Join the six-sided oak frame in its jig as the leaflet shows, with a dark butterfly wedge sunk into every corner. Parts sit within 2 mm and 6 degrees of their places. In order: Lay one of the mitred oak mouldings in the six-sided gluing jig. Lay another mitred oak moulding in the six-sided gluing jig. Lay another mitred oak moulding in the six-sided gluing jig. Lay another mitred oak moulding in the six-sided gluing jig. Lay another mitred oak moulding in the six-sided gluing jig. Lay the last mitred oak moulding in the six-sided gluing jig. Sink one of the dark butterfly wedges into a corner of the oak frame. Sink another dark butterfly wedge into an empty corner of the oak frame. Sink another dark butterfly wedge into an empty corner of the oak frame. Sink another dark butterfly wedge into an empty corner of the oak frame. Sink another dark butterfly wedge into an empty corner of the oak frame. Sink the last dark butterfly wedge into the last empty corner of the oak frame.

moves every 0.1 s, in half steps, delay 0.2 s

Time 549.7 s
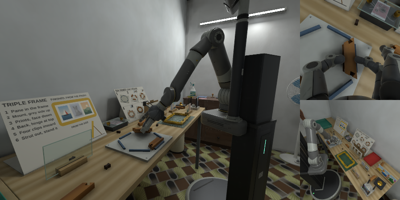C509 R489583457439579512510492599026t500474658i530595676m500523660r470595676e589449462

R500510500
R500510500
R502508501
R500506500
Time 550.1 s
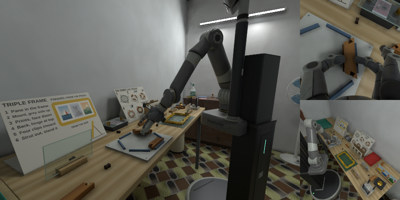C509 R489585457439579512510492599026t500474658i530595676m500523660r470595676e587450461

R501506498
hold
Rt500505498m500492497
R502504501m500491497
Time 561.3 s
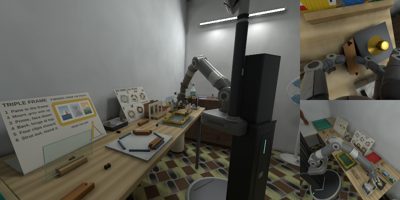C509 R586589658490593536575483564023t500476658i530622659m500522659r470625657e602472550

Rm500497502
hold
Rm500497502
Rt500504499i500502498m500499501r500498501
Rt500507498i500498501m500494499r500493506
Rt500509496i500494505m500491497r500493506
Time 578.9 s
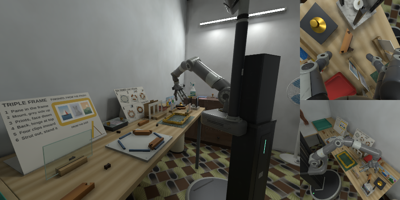C509 R583565640520598500534493406103t500433677i530624658m500559678r470622660e589476546

Rt500511500m500488498
Rt500508499m500488491
Rt500506500m500495496
Rt500506500m500496494
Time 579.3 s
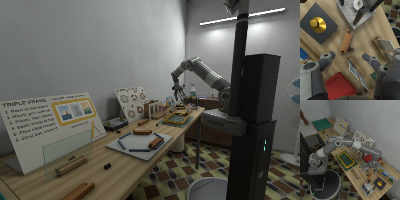C509 R583565640520598500534493406079t500444676i530624657m500546677r470623658e589476546

Rt500510492m500499497
Rt500502500i500499500m500496499r500501499
Rt500507501i500496504m500490497r500498502
Rt500504495i500501499m500501499r500502498
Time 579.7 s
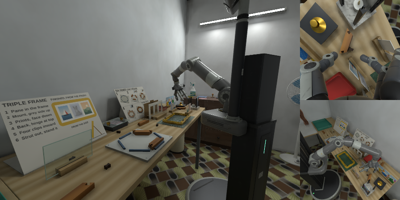C509 R583565640520598500534493406064t500453673i530624657m500540670r470623658e589476546

Rt500505498i500501500m500499500r500502498
Rt500506498i500495504m500495500r500499501
R500502500t500501495i500501499m500500495r500502498
R505512504503506499500t500507489i500502498m500494491r500503497
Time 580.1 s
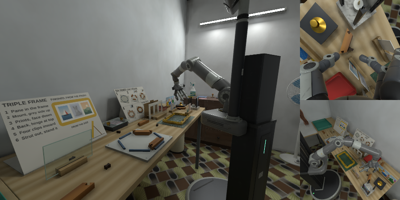C509 R583565640520598500534493406054t500458672i530622659m500536669r470622660e589476546

R511524510503514499500t500507492m500503500r500503497
R515536516501520494500t500502497i500501499m500497500r500499500
R519544520498526490500t500497499i500504497m500499497r500503497
R519546520497528492500t500498496m500499495
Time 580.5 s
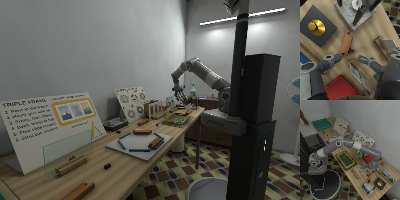C509 R584568641521598499527494404045t500465663i530621660m500534665r470621660e589478547

R520542518495526496500t500500495
R517534515495520497500t500502497m500499499
R513524510495514497500t500502499
R505512504496508498500t500503500
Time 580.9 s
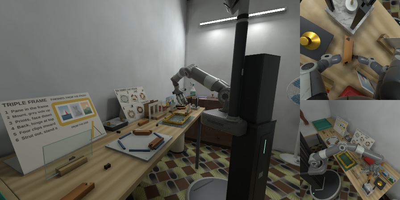C509 R588578645525596491507489401045t500464658i530624657m500532660r470620661e588490555

Rt500500501
R500500500t500502501r500503497
Rt500501500
R500502500
R501512498r500503497
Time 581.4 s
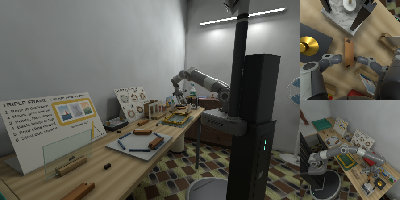C509 R589580646526596488502487401041t500466658i530625657m500531660r470620661e589496559

R501522498r500503497
R501530498498498499500r500503497
R502530496r500503497
R502526496
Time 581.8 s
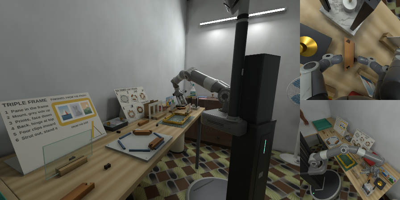C509 R590583646526596488502487401040t500467658i530625657m500531660r470618663e589497559

R500522496r500505496
R499518497
R500512500r500506495
Rr500505496
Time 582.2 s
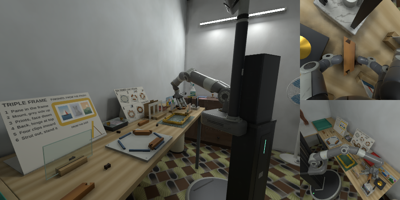C509 R590589645526596487503486401040t500467658i530625657m500531660r470616664e588499559

Rr500505496
Rt500504500m500496500
Rt500512500m500488500
Rt500512500m500488500
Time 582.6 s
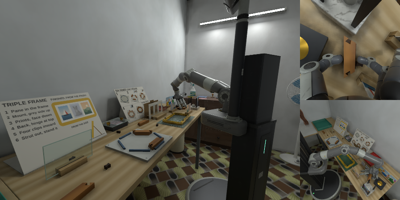C509 R590590645526596487503486401040t500467658i530625657m500530660r470623658e588499559

Rt500500499m500499499
Rt500500498i500496503m500495496r500499500
Rt500503496i500493506m500490494r500496504
Ri500492506m500492496r500493506
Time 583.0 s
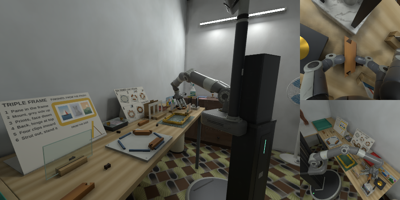C509 R590590645526596488503486401027t500474659i530625657m500524661r470623659e588499559

Rt500502499i500492506m500497499r500495504
Ri500492506
Rt500505499i500492505m500494499r500497502
Rt500506498i500492505m500493498
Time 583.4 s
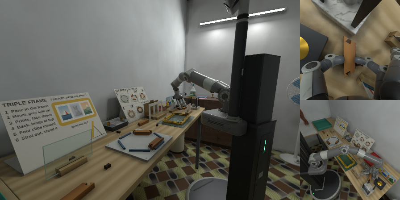C509 R590590645526596487503486401026t500473657i530616664m500522659r470616664e588499559

R500500500t500507498i500492505m500492498r500498501
R500486500504496500500t500507497i500493504m500490496r500495503
R502470501507490499500t500507497i500492504m500489496r500493505
R502454496514480498500t500507497i500493504r500492505
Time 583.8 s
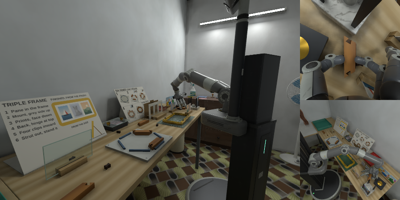C509 R590590645526596487503486401026t500474658i530606670m500523659r470613667e588499559

R501446494519472498500i500494503r500493504
R499436488525462498500r500497502
R498430486529454500500i500497501r500497502
R494424475530444501500e509388392
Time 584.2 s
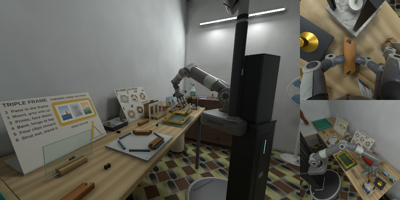C509 R590580645528596504521498402026t500474658i530597675m500523660r470603673e585481546

R491420467532438502500r500499500e510396381
R484422455530434503500e520406377
R475426444526434501500r500500499e542418387
R460438426520438496500t500506497r500497501e558428395
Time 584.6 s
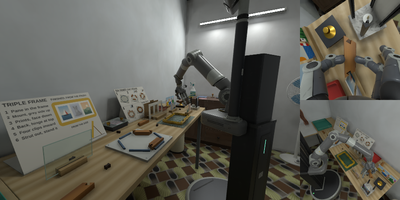C509 R589565641519592533555518419026t500474658i530595676m500523660r470601674e586463528

R446452408513444491500r500495502e565438404
R436468401507456486500r500494502e565454422
R432480400503468484500e558466441
R430488399501474485500e546476449
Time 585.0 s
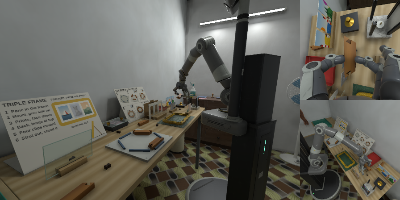C509 R579551625500585552586526457026t500474658i530595676m500523660r470599674e598446504

R428490395500476487500
R425490392497478488500
R425488387495478491500
R426488384493476497500
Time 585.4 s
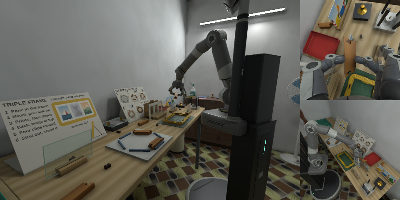C509 R564548603497584554596517479026t500474658i530595676m500523660r470594676e610440492

R427484382489472499500
R430482381488470503500
R431482379485468508500
R435484379483466512500
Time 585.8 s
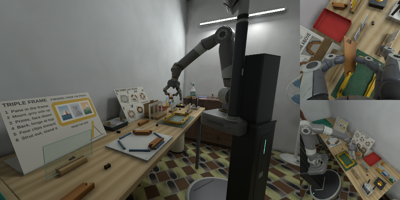C509 R548545577490587549599513498026t500474658i530595676m500523660r470594676e621438487

R437486380483466512500
R440490379484468515500
R439496376484468515500
R442502374485470513500
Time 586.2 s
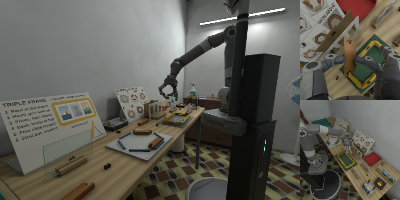C509 R533542550472590535595521522026t500474658i530595676m500523660r470594676e632437486

R442510374487472514500
R443514372490472513500
R446520371490474511500
R446526371491478509500
